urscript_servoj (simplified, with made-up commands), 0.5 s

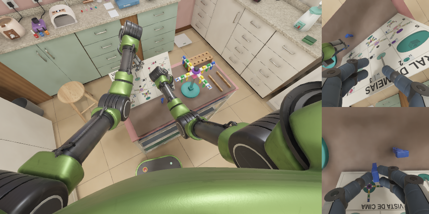R joints -13 22 69 -40 -87 -95, 613 -171 103, 0 0 -100, -33 94 0, 7, tips 0 -12 145, 12 12 147, -12 13 146. L joints -22 46 65 -32 -106 -107, 682 21 315, -8 -13 -99, 46 88 -15, 23, tips 0 20 146, 12 -20 147, -12 -19 146. Torso joints 750. Base. Camera 96 -14 934, 43 -10 -90, -22 -98 0
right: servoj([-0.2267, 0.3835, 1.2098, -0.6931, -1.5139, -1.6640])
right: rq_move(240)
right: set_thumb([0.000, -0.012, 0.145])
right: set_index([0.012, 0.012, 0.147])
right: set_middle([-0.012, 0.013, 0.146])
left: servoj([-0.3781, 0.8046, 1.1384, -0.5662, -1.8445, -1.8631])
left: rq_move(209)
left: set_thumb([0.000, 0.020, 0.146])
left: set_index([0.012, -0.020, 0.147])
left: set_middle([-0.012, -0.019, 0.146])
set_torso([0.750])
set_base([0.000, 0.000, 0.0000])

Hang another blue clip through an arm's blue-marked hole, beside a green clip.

right: servoj([-0.2086, 0.4007, 1.4073, -0.6959, -1.6238, -1.7928])
right: rq_move(255)
right: set_thumb([0.000, -0.004, 0.142])
right: set_index([0.012, 0.004, 0.144])
right: set_middle([-0.012, 0.007, 0.144])
left: set_thumb([0.000, 0.021, 0.146])
left: set_index([0.012, -0.019, 0.147])
set_base([0.000, 0.000, 0.0001])
